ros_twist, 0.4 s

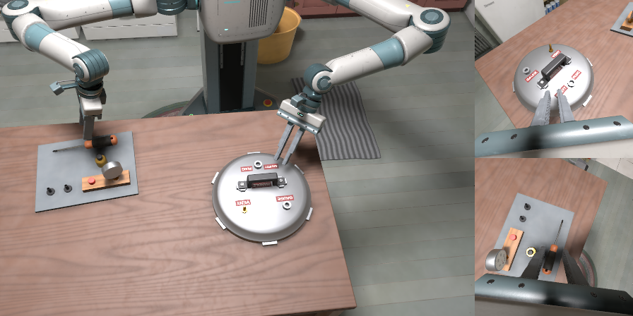R 405 -559 111, 0 -32 -95, -99 -16 5, 44. L 614 -1 83, 41 -44 -80, -73 -69 0, 18. Base. Camera 1210 -301 1109, -52 14 -85, 22 97 3

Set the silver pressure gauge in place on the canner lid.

right_twist: {linear: {x: 0.027, y: 0.013, z: 0.031}, angular: {x: 0.07, y: 0.22, z: 0.69}}
right_gripper: {position: 0.044}
left_twist: {linear: {x: 0.000, y: 0.001, z: -0.001}, angular: {x: 0.00, y: 0.00, z: 0.00}}
left_gripper: {position: 0.018}
cmd_vel: {linear: {x: 0.000, y: 0.000}, angular: {z: 0.000}}
